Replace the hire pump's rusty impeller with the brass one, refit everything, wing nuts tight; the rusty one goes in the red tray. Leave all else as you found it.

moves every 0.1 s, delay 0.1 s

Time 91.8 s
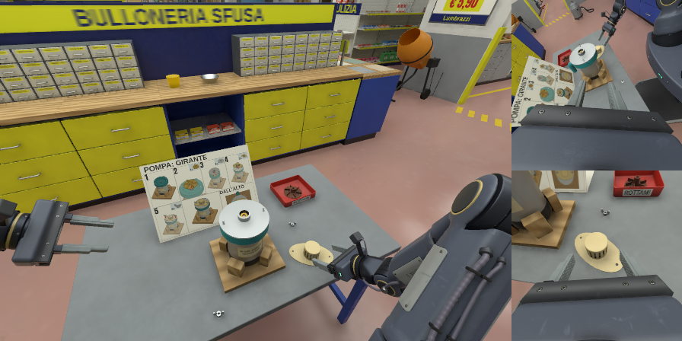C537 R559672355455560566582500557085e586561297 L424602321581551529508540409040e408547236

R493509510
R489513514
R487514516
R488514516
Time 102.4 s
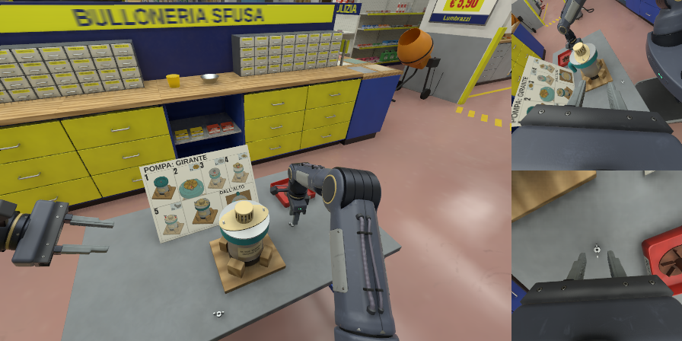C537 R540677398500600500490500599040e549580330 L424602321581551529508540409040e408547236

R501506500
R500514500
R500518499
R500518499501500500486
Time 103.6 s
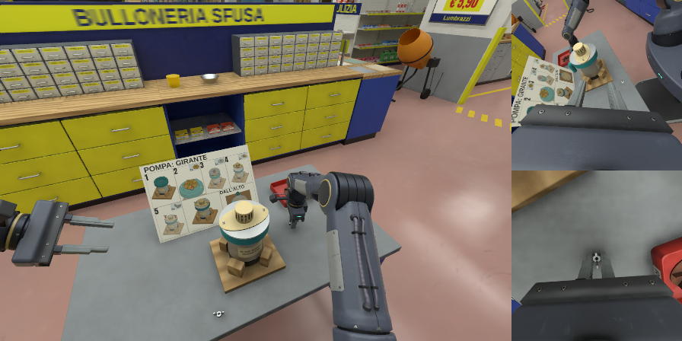C537 R540687398500600500490500599013e549585333 L424602321581551529508540409040e408547236

hold
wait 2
R500488499
R500476499
R500463500
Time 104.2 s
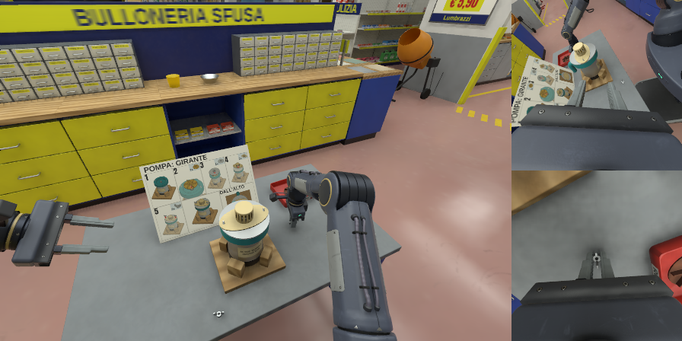C537 R539682398500600501490499599013e549582331 L424602321581551529508540409040e408547236

R501456499499498500500
R501451499500491500500
R500450499500484500500
R500451499500482500500
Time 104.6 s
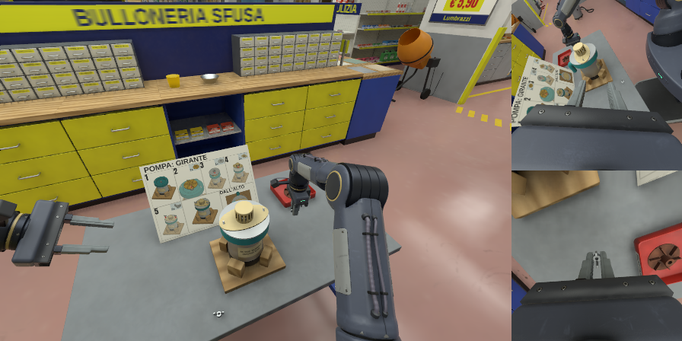C537 R540665398500600501481499598013e550575327 L424602321581551529508540409040e408547236

R500450499499481500500
R500450499499481500500
R499452498500481500500
R496457495500481500500
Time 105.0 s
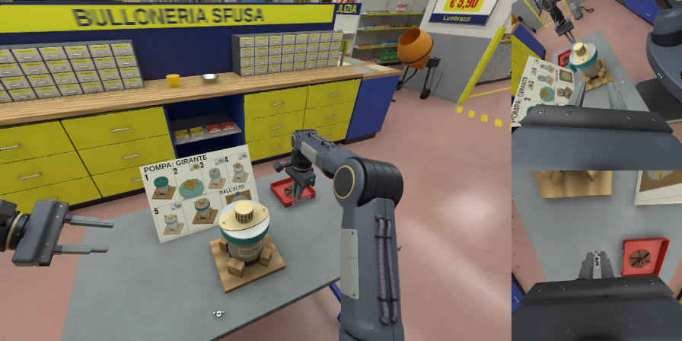C537 R539641398500600500451500587013e551567321 L424602321581551529508540409040e408547236

R493462493500481500500
R490467490500481500500
R486472486500482500500
R481476481500481500500
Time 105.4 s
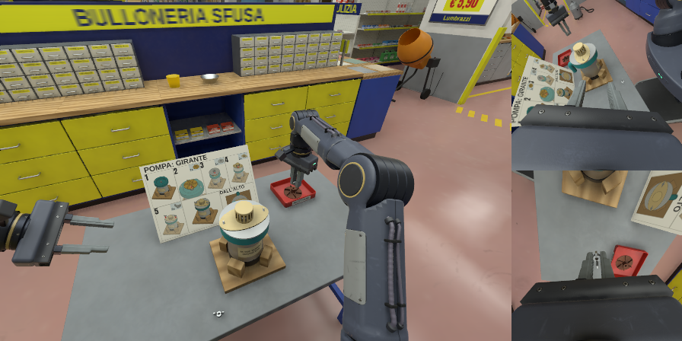C537 R535627394500600500428500570013e551562317 L424602321581551529508540409040e408547236

R476483477500481500500
R471490472500481500500
R466496469500481500500e500488485
R465500468500481500500
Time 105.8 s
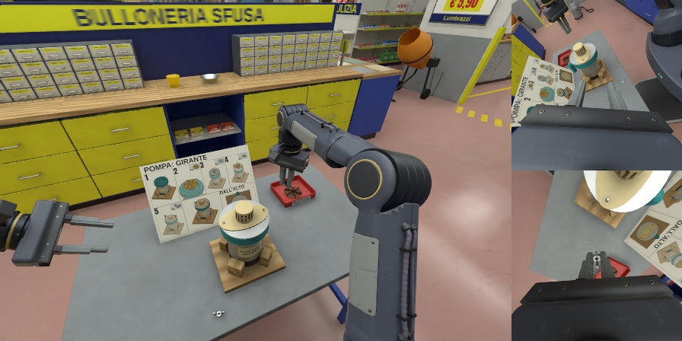C537 R524622384500600500413500550013e551557311 L424602321581551529508540409040e408547236

R467502469500482500500
R472503473500485500500
R479505479499488501500
R486510486499492501500
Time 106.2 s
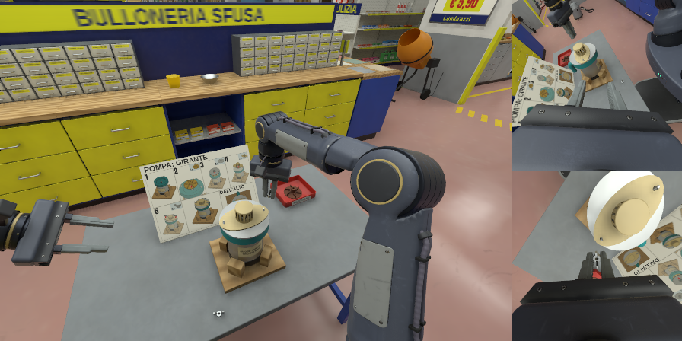C537 R511623373500600501404500527013e550553306 L424602321581551529508540409040e408547236

R492514492
R497515496
R500512498
R501507499
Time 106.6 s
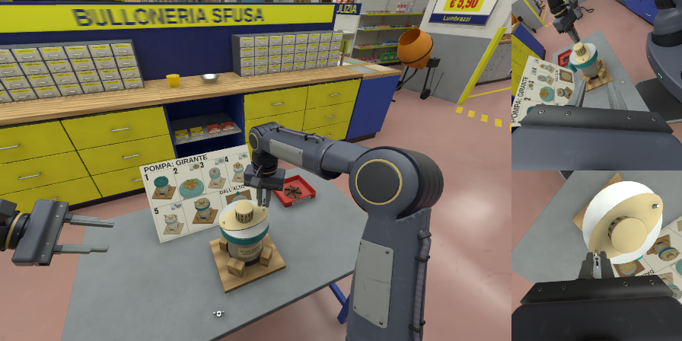C537 R508629370500600500402500522013e550553305 L424602321581551529508540409040e408547236

hold
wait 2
R500500499
R500502499
R500504499
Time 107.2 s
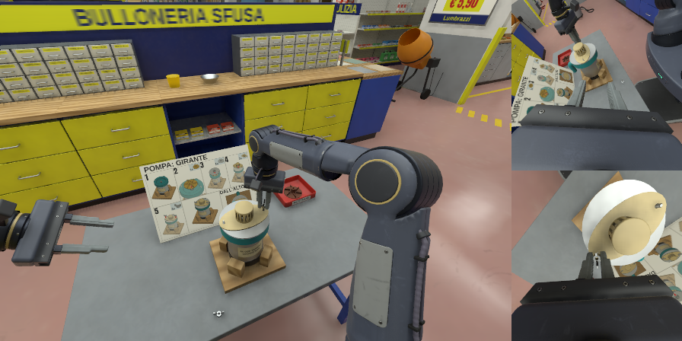C537 R508630370499600500402499522013e549553306 L424602321581551529508540409040e408547236

R501504500
R501503500
R501502499
R501502499
